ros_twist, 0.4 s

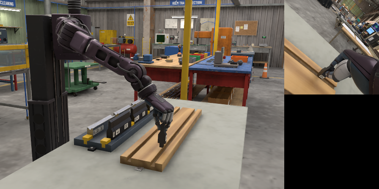R 528 -531 105, 0 0 -100, 96 -28 0, 2, tips 12 28 104, 13 47 106, 5 38 53, -9 35 47, -18 36 43. Base. Camera 542 -1367 404, -10 97 -22, 99 11 2

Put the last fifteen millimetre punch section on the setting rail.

twist: {linear: {x: -0.134, y: 0.034, z: 0.054}, angular: {x: 0.00, y: -0.02, z: -0.02}}
gripper: {position: 0.000}
thumb: {thumb_x: 0.000, thumb_y: 0.000, thumb_z: 0.000}
index: {index_x: 0.000, index_y: 0.000, index_z: 0.000}
middle: {middle_x: 0.000, middle_y: 0.000, middle_z: 0.000}
ring: {ring_x: 0.000, ring_y: 0.000, ring_z: 0.000}
little: {little_x: 0.000, little_y: 0.000, little_z: 0.000}
cmd_vel: {linear: {x: 0.000, y: 0.000}, angular: {z: 0.000}}
